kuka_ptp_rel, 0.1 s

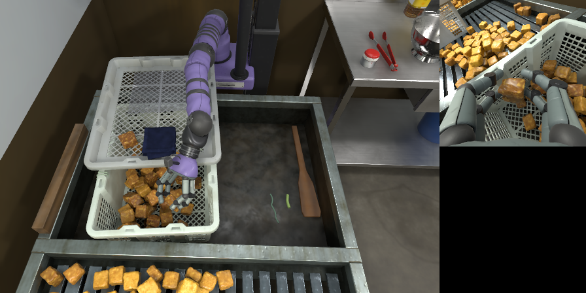R joints -80 74 43 25 104 -44 -29, 165 879 894, 32 74 -59, 83 -52 -21, 29, tips 18 -23 147, 18 22 146, -18 23 147, -18 -23 147. Torso joints 403. Camera 24 1238 1687, 0 -58 -81, -100 -2 2

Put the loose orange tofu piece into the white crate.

PTP_REL {A1 -0.28, A2 1.85, A3 0.02, A4 -2.40, A5 -0.15, A6 0.50, A7 -1.29}
GRIP(29.4)
